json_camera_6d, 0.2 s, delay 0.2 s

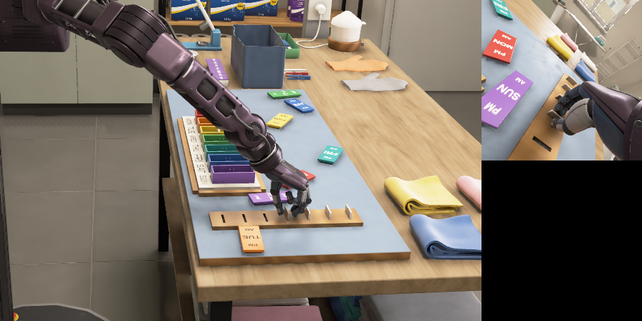R 93 96 1580, -5 91 41, 99 -2 16, 14, tips 13 26 105, 20 53 105, 5 52 105, -8 34 55, -18 33 50. Base. Camera 773, 5 -91 -41
{"arm": {"position": [0.093, 0.096, 1.580], "rotation": [-0.149, -0.413, 0.898, 0.988, -0.017, 0.156], "gripper": 0.014, "thumb": [0.013, 0.026, 0.105], "index": [0.020, 0.053, 0.105], "middle": [0.005, 0.052, 0.105], "ring": [-0.008, 0.034, 0.055], "little": [-0.018, 0.033, 0.050]}, "base": [0.000, 0.000, 0.000]}

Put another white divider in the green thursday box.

{"arm": {"position": [0.093, 0.096, 1.579], "rotation": [-0.149, -0.413, 0.898, 0.988, -0.017, 0.157], "gripper": 0.000, "thumb": [0.013, 0.036, 0.105], "index": [0.020, 0.043, 0.106], "middle": [0.005, 0.042, 0.106], "ring": [-0.008, 0.034, 0.055], "little": [-0.018, 0.033, 0.050]}, "base": [0.000, 0.000, 0.000]}
